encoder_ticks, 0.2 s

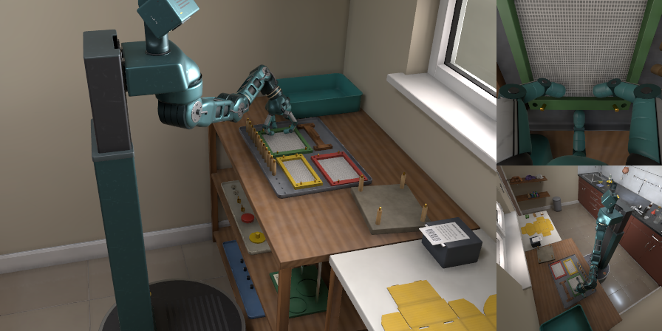R joints -52 61 41 -41 -93 -106, 503 413 8, 0 -3 -100, -88 47 -2, 46, tips 0 -31 136, 27 16 136, -27 16 137. Torso joints 479. Base. Camera -92 -1473 1056, 21 83 -52, 97 -24 0
1461,2742,2512,1586,987,837,46,0,-31,136,27,16,136,-27,16,137,479,0,0,2048

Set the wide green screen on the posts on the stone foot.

1461,2742,2508,1586,990,840,38,0,-28,136,23,14,136,-23,13,137,479,0,0,2048
